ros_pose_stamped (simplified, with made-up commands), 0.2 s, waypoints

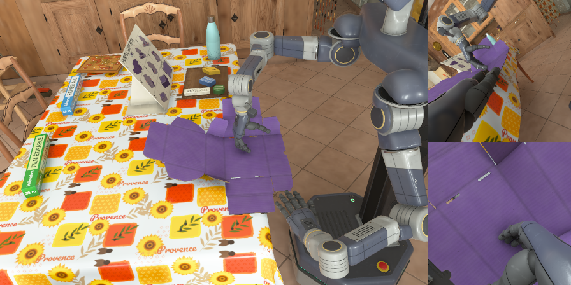R 417 -26 808, -64 -14 -76, 74 17 -65, 87, tips 15 -4 125, 20 96 126, 4 99 125, -12 98 122, -28 98 106. L 329 306 727, 10 -45 -89, -17 87 -46, 30, tips 55 -104 74, 27 -144 97, 5 -154 102, -17 -145 98, -40 -123 85. Base. Camera 536 952 1593, 3 -78 -62, -100 3 -8
right_pose: {position: {x: 0.4165, y: -0.0264, z: 0.8084}, orientation: {x: -0.586, y: -0.732, z: 0.270, w: 0.221}}
right_gripper: {position: 0.0867}
right_thumb: {thumb_x: 0.0148, thumb_y: -0.0039, thumb_z: 0.1248}
right_index: {index_x: 0.0203, index_y: 0.0965, index_z: 0.1260}
right_middle: {middle_x: 0.0042, middle_y: 0.0991, middle_z: 0.1249}
right_ring: {ring_x: -0.0121, ring_y: 0.0982, ring_z: 0.1217}
right_little: {little_x: -0.0280, little_y: 0.0980, little_z: 0.1056}
left_pose: {position: {x: 0.3293, y: 0.3059, z: 0.7267}, orientation: {x: -0.093, y: 0.967, z: -0.237, w: 0.030}}
left_gripper: {position: 0.0299}
left_thumb: {thumb_x: 0.0555, thumb_y: -0.1038, thumb_z: 0.0744}
left_index: {index_x: 0.0271, index_y: -0.1438, index_z: 0.0965}
left_middle: {middle_x: 0.0048, middle_y: -0.1536, middle_z: 0.1022}
left_ring: {ring_x: -0.0174, ring_y: -0.1447, ring_z: 0.0978}
left_little: {little_x: -0.0398, little_y: -0.1228, little_z: 0.0853}
base: {forward: 0.0000, left: 0.0000, turn_left: 0.000}

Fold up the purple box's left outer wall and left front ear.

right_pose: {position: {x: 0.4112, y: -0.0298, z: 0.7944}, orientation: {x: -0.578, y: -0.725, z: 0.294, w: 0.233}}
right_gripper: {position: 0.0957}
right_thumb: {thumb_x: 0.0149, thumb_y: -0.0038, thumb_z: 0.1248}
right_index: {index_x: 0.0227, index_y: 0.1139, index_z: 0.1208}
right_middle: {middle_x: 0.0022, middle_y: 0.1157, middle_z: 0.1225}
right_ring: {ring_x: -0.0121, ring_y: 0.0980, ring_z: 0.1217}
right_little: {little_x: -0.0281, little_y: 0.0988, little_z: 0.1051}
left_pose: {position: {x: 0.3107, y: 0.2985, z: 0.6948}, orientation: {x: -0.076, y: 0.964, z: -0.253, w: 0.019}}
left_gripper: {position: 0.0298}
left_thumb: {thumb_x: 0.0559, thumb_y: -0.1033, thumb_z: 0.0749}
left_index: {index_x: 0.0271, index_y: -0.1439, index_z: 0.0965}
left_middle: {middle_x: 0.0047, middle_y: -0.1536, middle_z: 0.1021}
left_little: {little_x: -0.0399, little_y: -0.1227, little_z: 0.0854}
base: {forward: 0.0001, left: 0.0000, turn_left: 0.000}
